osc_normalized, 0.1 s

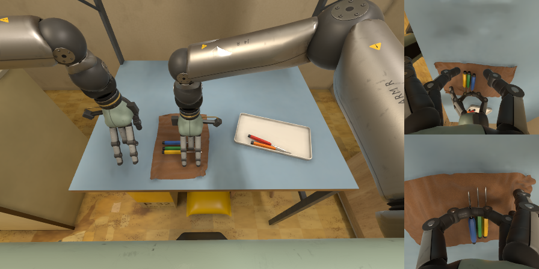R 475 32 18, -9 0 -100, -100 1 9, 0, tips 0 -10 128, 23 82 143, 0 5 130, -23 83 143. L 465 207 93, 0 -14 -99, 100 0 0, 43, tips 0 32 145, 23 -103 129, 0 -29 147, -23 -103 129. Base. Camera 127 1 573, 57 -1 -82, -1 -100 0

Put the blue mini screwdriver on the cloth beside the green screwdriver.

[-0.006, -0.001, -0.018, 0.000, 0.000, 0.000, 1.00, 0.000, 0.000, 0.000, 0.000, 0.000, 0.000, 0.000, 0.000, 0.000, 0.000, 0.000, 0.000, 0.000, 0.000, 0.000, 0.000, 0.000, 0.000, 0.30, 0.000, 0.000, 0.000, 0.000, 0.000, 0.000, 0.000, 0.000, 0.000, 0.000, 0.000, 0.000, 0.000, 0.000, 0.000]
